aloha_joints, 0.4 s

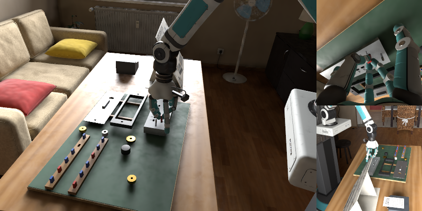R joints 10 38 109 0 34 -25, 557 -84 73, -1 0 -100, 96 27 -1, 3, tips 0 -8 145, 89 -29 145, 6 9 148, -6 9 148, -89 -29 145. Torso joints 738. Base. Camera 300 638 591, 30 -79 -53, -92 -38 5
[0.168, 0.660, 1.895, -0.005, 0.590, -0.436, 0.02, 0.000, -0.008, 0.145, 0.089, -0.029, 0.145, 0.006, 0.009, 0.148, -0.006, 0.009, 0.148, -0.089, -0.029, 0.145, 0.738, 0.000, 0.000, 0.000]

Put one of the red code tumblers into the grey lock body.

[0.168, 0.674, 1.894, -0.006, 0.577, -0.439, 0.00, 0.000, 0.004, 0.137, 0.089, -0.029, 0.145, -0.004, -0.003, 0.139, 0.001, 0.001, 0.142, -0.089, -0.029, 0.145, 0.738, 0.000, 0.000, 0.000]
